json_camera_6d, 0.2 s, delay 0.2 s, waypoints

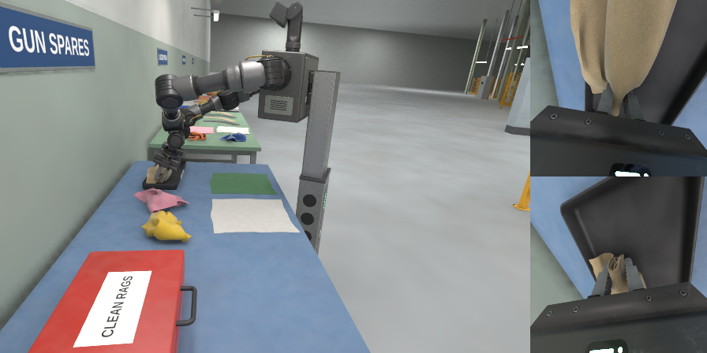R -517 -51 1700, -44 86 26, 90 40 20, 23. L -491 11 1517, -44 86 26, 90 40 20, 18. Base. Camera 1351, 7 -95 -32
{"right": {"position": [-0.517, -0.051, 1.700], "rotation": [-0.064, -0.323, 0.944, 0.897, 0.397, 0.197], "gripper": 0.023}, "left": {"position": [-0.491, 0.011, 1.517], "rotation": [-0.069, -0.320, 0.945, 0.896, 0.396, 0.199], "gripper": 0.018}, "base": [0.000, 0.000, 0.000]}

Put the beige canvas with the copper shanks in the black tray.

{"right": {"position": [-0.517, -0.052, 1.700], "rotation": [-0.063, -0.320, 0.945, 0.896, 0.398, 0.195], "gripper": 0.024}, "left": {"position": [-0.491, 0.010, 1.517], "rotation": [-0.064, -0.321, 0.945, 0.895, 0.400, 0.197], "gripper": 0.024}, "base": [0.000, 0.000, -0.001]}
